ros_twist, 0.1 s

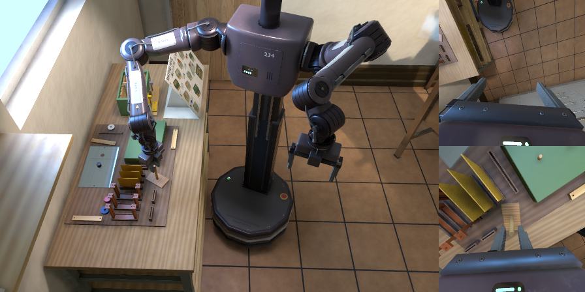R 440 -345 969, 0 0 -100, -98 20 0, 25. L 544 286 1406, 0 0 -100, 0 100 0, 110. Base. Camera 1208 276 2266, -59 -24 -77, -37 93 -1

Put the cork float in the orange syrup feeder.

right_twist: {linear: {x: 0.000, y: 0.000, z: 0.000}, angular: {x: 0.00, y: 0.00, z: 0.00}}
right_gripper: {position: 0.009}
left_twist: {linear: {x: 0.000, y: 0.000, z: 0.000}, angular: {x: 0.00, y: 0.00, z: 0.00}}
left_gripper: {position: 0.110}
cmd_vel: {linear: {x: 0.000, y: 0.000}, angular: {z: 0.00}}
